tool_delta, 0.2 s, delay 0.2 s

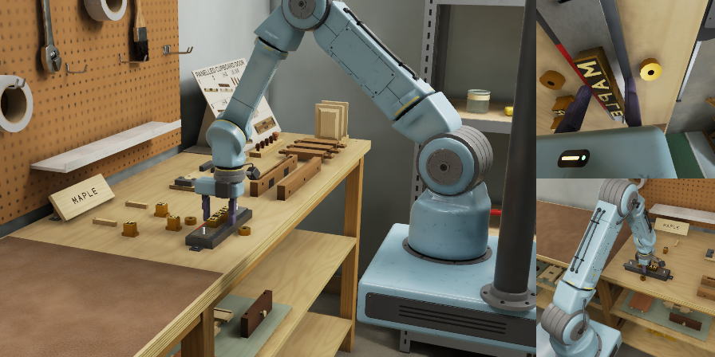R -79 518 1454, 0 100 -2, 93 -1 -36, 51. Base. Camera 551, 0 28 96, 100 -1 0

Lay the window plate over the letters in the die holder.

R501496474500500495500 B500500500
